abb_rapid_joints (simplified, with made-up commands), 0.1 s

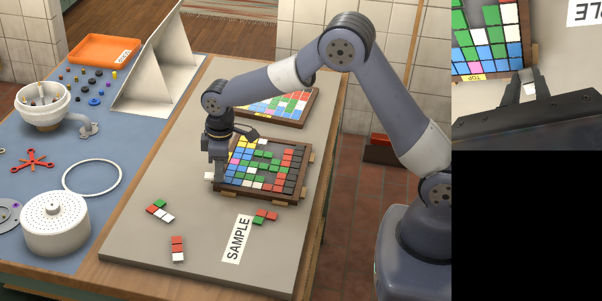R joints 9 48 73 0 59 -21, 579 -85 80, 0 0 -100, -20 98 0, 25. Torso joints 501. Base. Camera 276 1036 1035, 20 -77 -61, -97 -25 0
MoveAbsJ [9.4,48.2,72.6,0.1,59.0,-20.8], v10, fine, tool0;
g_MoveTo 24.6;
Set_torso [501.5];
Set_base [0.0,0.0,0.0];

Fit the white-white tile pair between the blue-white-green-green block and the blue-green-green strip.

MoveAbsJ [14.9,45.2,78.2,0.1,56.4,-21.2], v400, fine, tool0;
g_MoveTo 20.8;
Set_base [-0.1,-0.2,0.0];
